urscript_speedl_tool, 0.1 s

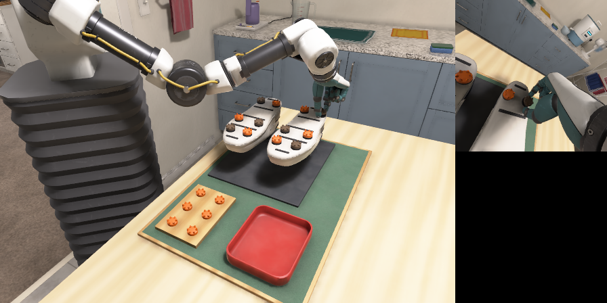R 250 429 831, -1 100 0, 66 1 75, 16, tips 15 25 124, 15 69 126, 7 45 63, -10 41 56, -22 42 51. Base. Camera 1445, -2 56 83, 100 4 0

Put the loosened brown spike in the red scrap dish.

speedl(in_tool([0.000, 0.000, 0.000, -0.01, -0.03, 2.00]), a=5)
rq_move(211)
set_thumb([0.000, 0.000, 0.000])
set_index([0.000, 0.000, 0.000])
set_middle([0.000, 0.003, 0.010])
set_ring([0.000, 0.002, 0.013])
set_little([0.000, 0.000, 0.000])
set_base([0.000, 0.000, 0.00])
